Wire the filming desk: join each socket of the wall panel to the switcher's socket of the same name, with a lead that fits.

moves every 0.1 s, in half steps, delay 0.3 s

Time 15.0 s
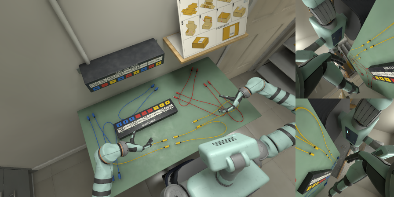C563 R600699343416550522475500403081t513490603i518589604m503590605e692674305 L487686296530546584414474545066t513500605i518422605m503421605e454674201

L510520579534524560500t500487500i500511500m500512500
L509520583531526560500t500489500i500511500m500511500
L510522584529528558500t500496499i500504499m500502499e494504591
L509522586529530558500t501481495i500513497m500507498e502498588
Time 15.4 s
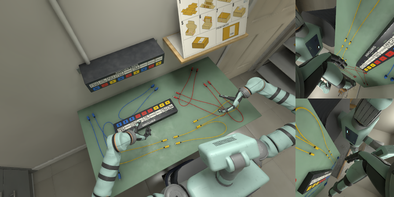C563 R600699343416550522475500403081t513490603i518589604m503590605e692674305 L489691313527534590444430544038t513486605i518436605m504435605e449676216

L507522585526532559500t500498500i500502500m500502500
L507524585524534559500t501491498i500507499m500504500
L507524585524536559500t502480492i499515495m500509498
L509524583521536559500t500505502i500497501m500500501
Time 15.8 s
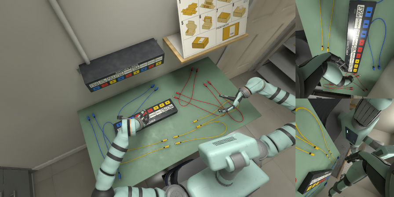C563 R600699343416550522475500403081t513490603i518589604m503590605e692674305 L491696333535529589491406534015t513472602i518447604m504443604e449676236

L508526580519536558500t499509503m500498501
L508528577518538557500
L508526575518540557500
L506528570516540558500i500499500
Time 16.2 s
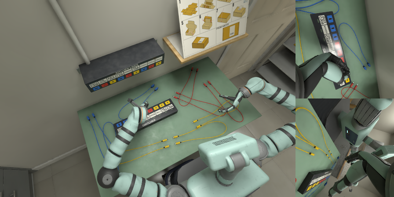C563 R600699343416550522475500403081t513490603i518589604m503590605e692674305 L493703352546534582541410515012t513471603i517447605m504445605e453677253

L506530568516542558500
L507530563515542557500
L508530559515542557500
L509532555515542557500
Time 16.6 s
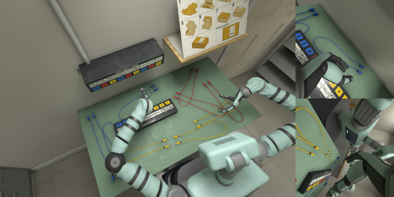C563 R600699343416550522475500403081t513490603i518589604m503590605e692674305 L495710368553547570576436486022t513478605i518443605m504443605e459678266

L509534549513540556500
L508540543512538552500
L509546539511534543500
L510550529508524531500
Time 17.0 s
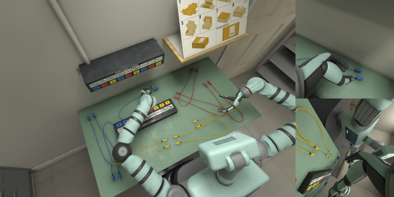C563 R600699343416550522475500403081t513490603i518589604m503590605e692674305 L497719382549566557584480451022t513478605i518443605m504443605e466681275

L507552519505514519500
L505540509502506510500
L502526501
L498510499
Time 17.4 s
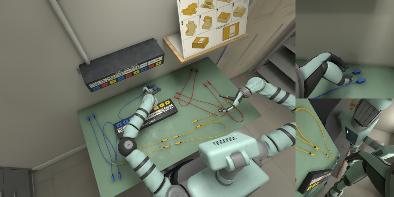C563 R600699343416550522475500403081t513490603i518589604m503590605e692674305 L499729388544573552578499437022t513478605i518443605m504443605e470687281

L500500497
L500498497
hold
hold
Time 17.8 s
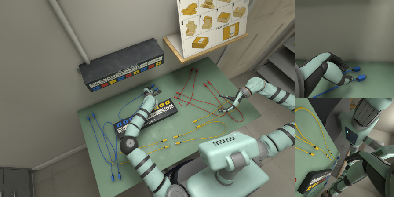C563 R600699343416550522475500403081t513490603i518589604m503590605e692674305 L500733389543573552577500436022t513478605i518443605m504443605e470689282

hold
L497496495
hold
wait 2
L503504503502502501500
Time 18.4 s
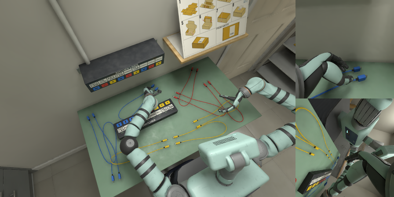C563 R600699343416550522475500403081t513490603i518589604m503590605e692674305 L499733388543573552577500437022t513478605i518443605m504443605e470689282

L509510511502504501500
L517520520500508500500
L524528528501512498500
L525530529501512498500
L523530525500510500500
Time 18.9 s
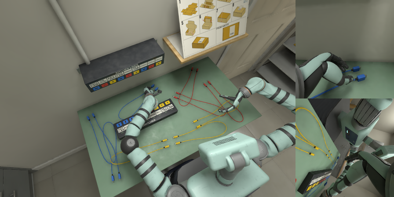C563 R600699343416550522475500403081t513490603i518589604m503590605e692674305 L501735391544573552576500435022t513478605i518443605m504443605e473691285

L517526517502506501500
L509522508503504500500
L504514501
L501506498500500500500
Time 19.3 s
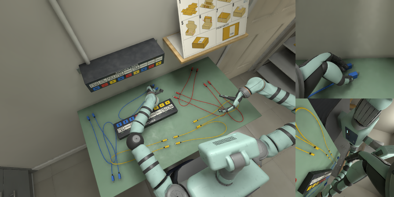C563 R600699343416550522475500403081t513490603i518589604m503590605e692674305 L506743397549573548570500428022t513478605i518443605m504443605e479698290

hold
hold
hold
Lt500494500i500505500m500504500
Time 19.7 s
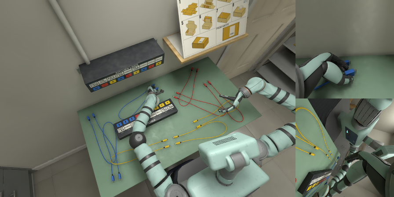C563 R600699343416550522475500403081t513490603i518589604m503590605e692674305 L507746398549573547569500428022t513478605i518443605m504444605e480699290

hold
Lt500494500i500505500m500505500
L501500496t500494500i500506500m500505500
Lt500495500i500505500m500505500
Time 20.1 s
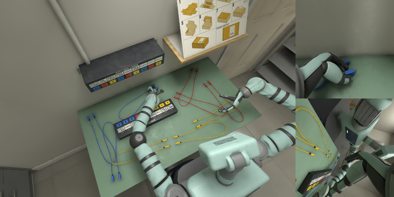C563 R600699343416550522475500403081t513490603i518589604m503590605e692674305 L507746398549573547569501428016t513475605i518446605m504445605e480700290

Lm499504500
Lt500497499m499500500
Lt502480492i499513495m500505498
Lt505465481i499523489m500510495
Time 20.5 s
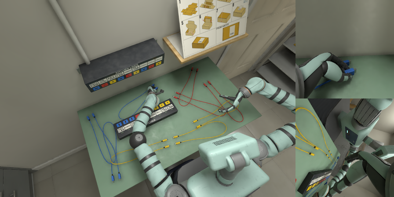C563 R600699343416550522475500403081t513490603i518589604m503590605e692674305 L507746398549573548569501428009t513471605i518450606m504449605e480700290

Lt507457470i498530482m501515492
Lt507459471i499530481
Li499531481m500516492
hold
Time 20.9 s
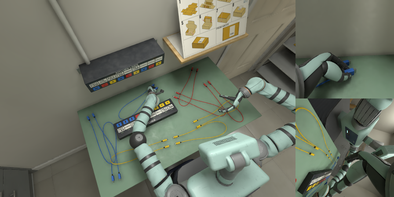C563 R600699343416550522475500403081t513490603i518589604m503590605e692674305 L507746398549573548569501428006t513468604i517450606m504449605e480700291

hold
hold
hold
Rt500502501i500498501m500497500 L498494496
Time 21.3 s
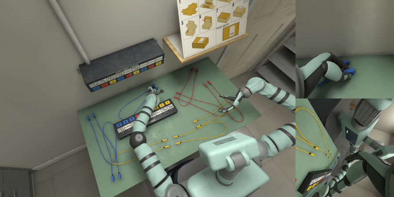C563 R600699343416550522475500403081t513490603i518589604m503590605e692674305 L507746398549573548569501428005t512468604i518451606m503450605e480700291

Rt500508501i500492501m500492500 L498484496
Rt500511501i500489501m500488500 L500464494t507462474i498529483m502515492
Rt500512500i500488500m500488500 L500448494500496494500t506467481i499525487m502512494
Rt500512500i500489500m500488500 L496444489497490485500t505469484i499523489m500511495
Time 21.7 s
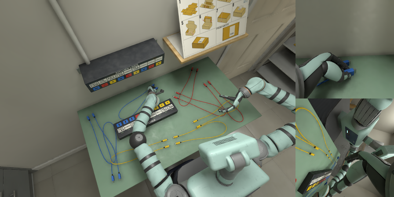C563 R600699343416550522475500403081t513492604i518586605m503587605e692674305 L507745398549573547569500428005t512468604i517451606m502450605e480699290

Rt500512500i500489500m500488500 L493444481495486475500t505469483
Rt500513500i500488500m500488500 L483454470494476461500i499523488
Rt500513500i500489500m500488500 L478462464491468451500
Rt500511500i500489500m500489500 L476468457491466445500t505467482i499525487m501512495e463492469
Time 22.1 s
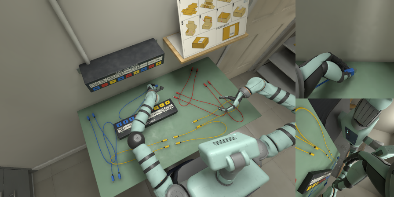C563 R600699343416550522475500403053t513507604i518572606m504572605e692674305 L506734397554568549573491433006t512469604i517451606m503450605e477693288

Rt500504499i500496499m500498499 L479474451489464444500t506464478i499527485m502513494
Rt501519495i500487497m500493498 L478478445489462444500t507461473i498530482m502515492
Rt500502500i500498500m500498500 L475480443489462444500t507459471i498531481
Rt501509498i500493499m500496500 L472480440488462443500t507459472
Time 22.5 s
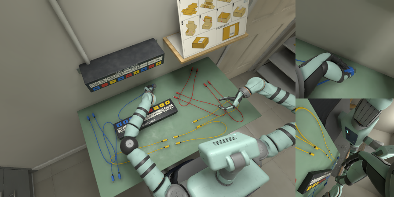C563 R600699343416550522475500403027t513519604i518559605m504559605e692674305 L502726388563548561578456455006t513469604i518451606m503450605e468690280

Rt502520492i499485495m500491498 L473482438488462443500m497516491
Rt500495502i500503501m500500501 L474486434488462446500
R498496496t499491503m500502501 L473486433488462446500t509459471i498529482
R488498493501500496500 L473488433487460444500
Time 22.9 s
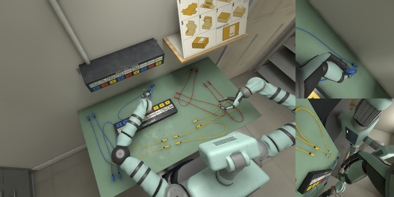C563 R600699343416550522475500403009t514531602i517550603m504555604e692674305 L496721376558527577560422482005t511469604i518452605m508450605e458691269

R475498489502498491500 L471490432487460444500t513459471i498526483m495518490
R452500483503498487500t500497500i500501500 L471490432488460446500
R428502476503498481500 L473490433487460447500t519460472i498523485m495521488
R412504471505498481500 L472492434485460446500
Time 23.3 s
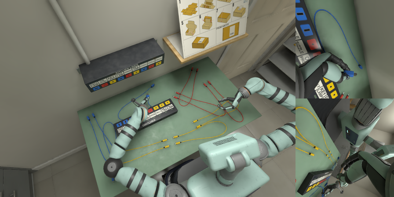C563 R597699342418553521476501403021t513523605i518557605m504557605e691674307 L490719361539513591525403503002t503467603i518456604m509448605e451693255

R402504467506500484500 L470494436485460446500t521460471i498522486m498521488
R395506464506502487500 L470494436485460446500
R390506463506502490500 L472494440485460446500t521459470i498523486e492486438
R384506460508502494500e397498583 L471494444485460446500
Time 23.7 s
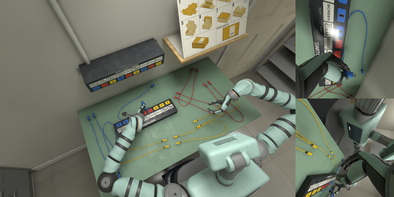C563 R579701336426563522477508403023t513522604i518557605m504557605e682677323 L483717347514512598481403514003t504467603i518456604m506447606e447693241

R382508461507502498500e387488569 L470496446485460446500t514458470i498529483m501517491
R381510458506502500500 L472496450485460446500t508459471i498531481m501512494
R381510458506502502500 L472496453485460446500t500462473i498534479m501504498
R382508461503504505500 L472496458485462446500t492470480i499535478m501500501
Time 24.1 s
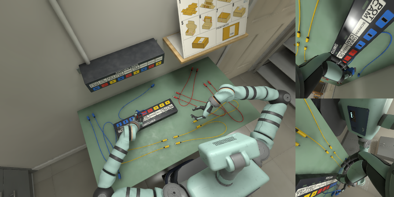C563 R553703328430566527477514404023t513521604i518557605m504557605e659676341 L475717334489522597439421511001t523466603i517449606m503457601e446689226

R383510459502504507500 L473496464485462446500t487474482i500529483m500501501
R384512460502502510500 L473498470484462447500t487489494i499512493m500501500
R383512462500502513500 L472500474484462447500t490495498i499505498m500502499
R389510464497502513500e390506491 L473500482486464449500t491494497i499508495
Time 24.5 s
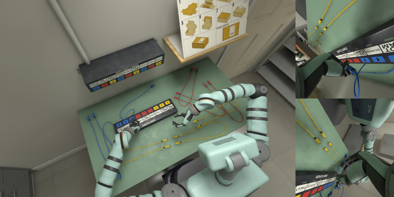C563 R526706319429564529475516405023t513521604i518557605m504557605e631673347 L468717325474541587411455494000t528440588i517472595m504463599e447685215

R433506477498500509500e435508493 L485498493493478468500t491491495i499511493m500502500
R480500493500500506500e478506498 Lt491490493i499511492m500501500
Lm500501500
L505498497499500502500
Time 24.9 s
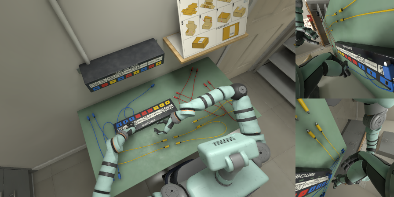C563 R504708312425560529473513404023t513521604i518557605m504557605e610673346 L462719321471558576404486474000t528441590i517469598m504464598e449683211

L501496498t490497498i499507497m500499501
Lt489503501i499502500m500496502
Lt488509505i499498503m500494504
Lt488514507i499495504m500493504
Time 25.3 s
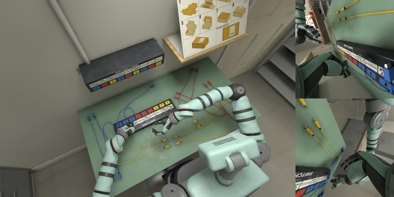C563 R504708312424558529473513405023t513521604i518557605m504557605e610672346 L463718321470559575405486474000t528440590i517469598m504465599e449683211

Lt487518509i499490505m500492504 B501502500
Lt489519510i500490504 B505511500
Li500493502 B511525500
Lt490516510i499494501 B516537500
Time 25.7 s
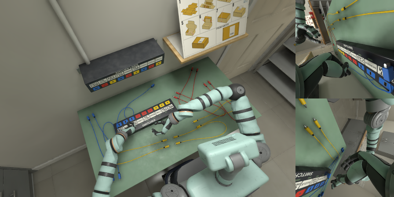C563 R504708312424558529473513405023t513521604i518557605m504557605e610672346 L463718321470559575405486474000t526447593i516463604m504458603e448683211

Li499494500 B518542500
Lt491515509i498494500 B516539500
Li499494499 B511528500
Li499494500 B505513500
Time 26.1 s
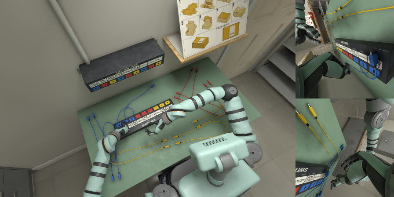C563 R487709311424559529473513405023t513521604i518557605m504557605e593673345 L446719320471559575405486474000t525453598i515461604m504454604e432683210

Li499495501
Lt494511504i499490503m499500501
Lt494509504i499493503m499503501
hold
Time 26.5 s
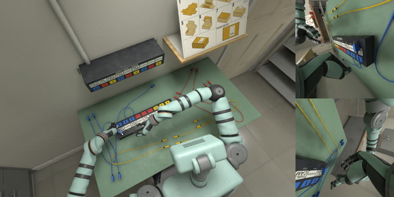C563 R479708311424558529473513405023t513521604i518557605m504557605e587672345 L438718319471559575405486474000t523458601i515459602m504454604e424683209

Lt497502501m500504500
Lt498499500i499500500
Li499501500
Lt498498500
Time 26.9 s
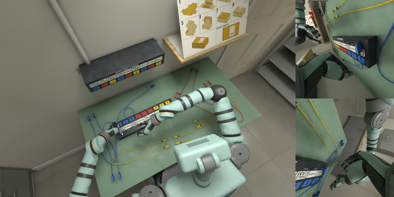C563 R479708311424559529473513405023t513521604i518557605m504557605e586673345 L438719320471559575405486474000t517467605i514452605m503456606e424683210

hold
Lt498503500i499499500m500496500
L501496498495498496500t498509500i499492500m500490500
L503492500488496490500t499514499i499487500m500489499
